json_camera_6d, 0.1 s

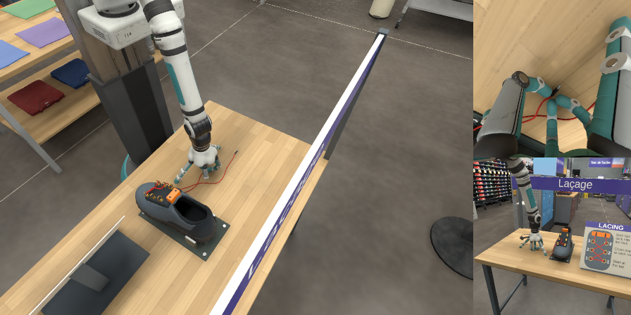R -122 50 1026, -1 60 80, 74 54 -40, 13, tips 0 -15 133, 111 -36 131, 8 12 133, -9 11 133, -110 -36 131. Base. Camera 849, 0 -61 -80
{"arm": {"position": [-0.122, 0.050, 1.026], "rotation": [0.673, -0.587, 0.450, 0.739, 0.540, -0.402], "gripper": 0.013, "thumb": [0.000, -0.015, 0.133], "index": [0.111, -0.036, 0.131], "middle": [0.008, 0.012, 0.133], "ring": [-0.009, 0.011, 0.133], "little": [-0.110, -0.036, 0.131]}, "base": [0.000, 0.000, 0.000]}

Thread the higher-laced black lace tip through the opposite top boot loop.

{"arm": {"position": [-0.121, 0.048, 1.027], "rotation": [0.631, -0.620, 0.467, 0.776, 0.503, -0.380], "gripper": 0.015, "thumb": [0.000, -0.015, 0.133], "index": [0.113, -0.036, 0.129], "middle": [0.008, 0.012, 0.133], "ring": [-0.008, 0.012, 0.133], "little": [-0.113, -0.037, 0.129]}, "base": [0.000, 0.000, 0.000]}
